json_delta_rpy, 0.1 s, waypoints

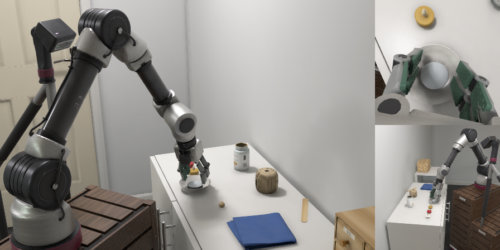R 387 481 851, -4 38 -93, 99 12 0, 60. Camera 1174 -841 1571, -49 80 -33, 86 51 -4

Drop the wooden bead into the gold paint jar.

{"arm": {"position": {"x": 23.8, "y": -20.7, "z": 30.0}, "rotation": {"roll": 0.3, "pitch": 0.4, "yaw": 0.0}}}
